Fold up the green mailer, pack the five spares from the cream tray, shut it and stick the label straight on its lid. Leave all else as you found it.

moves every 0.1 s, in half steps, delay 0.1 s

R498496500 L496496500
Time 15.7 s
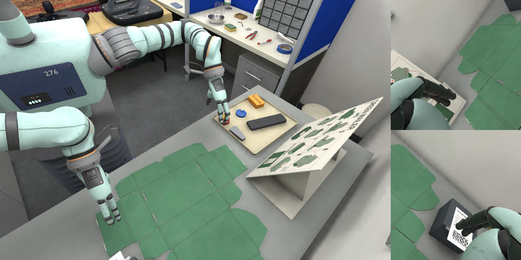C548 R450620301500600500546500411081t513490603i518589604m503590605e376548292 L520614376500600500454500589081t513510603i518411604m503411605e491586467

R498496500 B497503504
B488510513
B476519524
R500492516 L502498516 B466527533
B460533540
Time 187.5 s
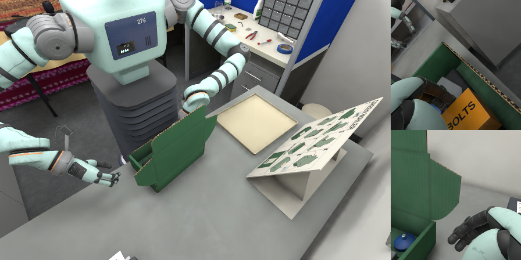C548 R441631327544577546572500431030t513518604i518560605m503561605e339590355 L484651369500600501571499571042t512489604i517435605m503434605e545598442

hold
hold
hold
Lt501487499i500509499m500505500
L500498502t500499500i500501500m500501500
Lt500501500i500499500m500499500
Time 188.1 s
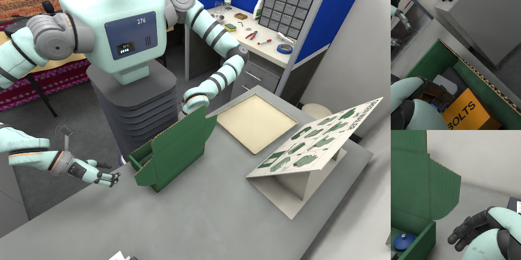C548 R441631327544577546572500431030t513518604i518560605m503561605e339591355 L484653369500600501571499571043t512490605i518434605m503434606e545599442

Lt500501500i500498500m500498500
Lt500501500i500498500m500497500
Lt500502500i500497500m500497500
Lt501505500i500494500m500494500
Lt501504500
Lt501502500
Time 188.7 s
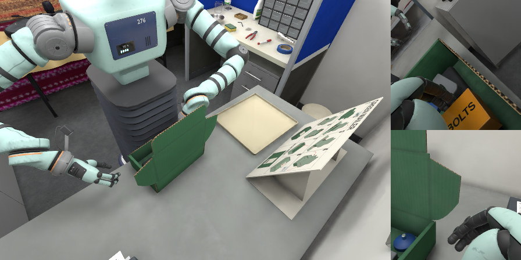C548 R441631327544577546572500430030t513518604i518560605m503561605e339591355 L484653369500600501570499571054t512495605i518428605m503428606e545599442

hold
L500484504t500499500
L500462504
L500444502
L500432502
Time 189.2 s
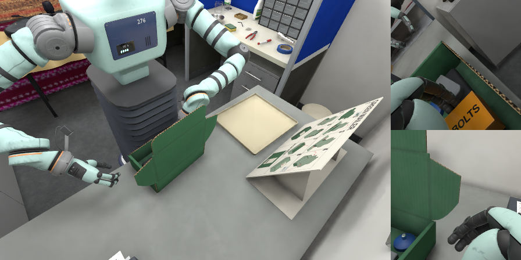C548 R441631327544577546572500431030t513518604i518560605m503561605e339591355 L484648369500600500570499571057t513495605i518427605m503426606e547595441

L504426504496492500500
L509426507494480503500
L515434511493470507500
L522446514489462507500
L523456514487458507500
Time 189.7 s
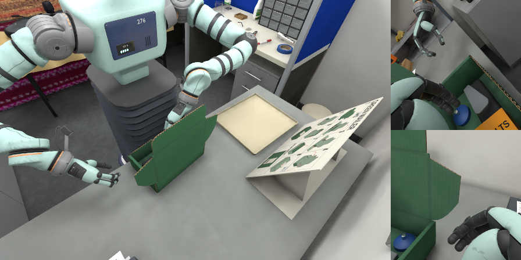C548 R441631327544577546572500431030t513518604i518560605m503561605e339591355 L486629370498600495557505582056t513495605i518427605m503426606e552586446

L522462514487458507500
L517466512488464505500
L513474509492474505500
L507482505496484502500
L502492504
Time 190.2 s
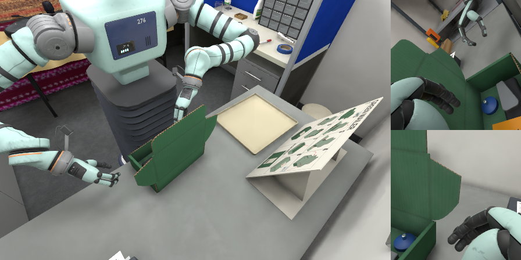C548 R441631327544577546572500430030t513518604i518560605m503561605e339591355 L491620372496599484527517595056t513495605i518427605m503426606e554587451

hold
hold
hold
B498498501
B491491503
